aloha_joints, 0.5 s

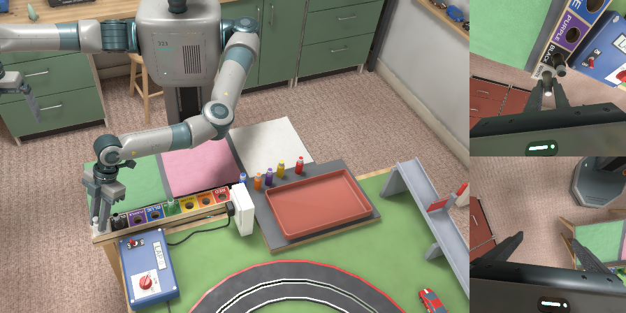R joints 124 77 -96 110 -73 113 -145, 449 -502 232, 0 0 -100, 0 100 0, 128. L joints 83 -11 -75 57 64 -78 28, 734 -235 61, 32 -26 -91, 62 79 -1, 25. Torso joints 558. Camera 1424 136 1130, -66 4 -75, 4 100 1
[1.454, -0.192, -1.300, 1.000, 1.117, -1.362, 0.495, 0.19, 2.158, 1.349, -1.668, 1.912, -1.280, 1.971, -2.527, 1.00, 0.558]

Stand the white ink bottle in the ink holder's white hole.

[1.438, -0.192, -1.305, 0.998, 1.106, -1.351, 0.494, 0.16, 2.157, 1.349, -1.669, 1.911, -1.280, 1.971, -2.528, 1.00, 0.558]
